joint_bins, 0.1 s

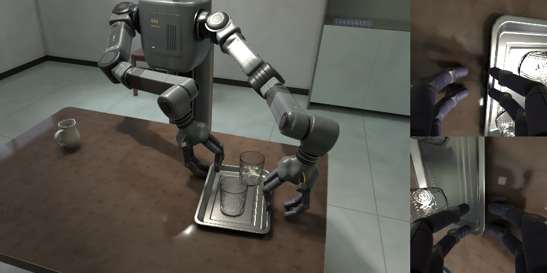R joints 65 -18 -76 60 73 -71 148, 548 409 30, -11 47 -87, 20 -85 -48, 32, tips 22 -25 175, 22 26 175, -22 25 175, -22 -24 175. L joints 50 51 -19 48 63 -100 85, 643 669 29, 6 -27 -96, 23 -93 27, 37, tips 22 28 176, 22 -28 176, -22 -28 176, -22 28 176. Torso joints 526. Camera 1467 782 712, -80 -35 -49, -41 91 2

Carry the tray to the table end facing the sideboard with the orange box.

128 130 128 130 128 128 129 69 128 128 128 128 123 128 128 125 128 128 128 128 128 128 128 128 128 128 128 61 128 128 128 128 128 128 128 128 128 128 128 128 128
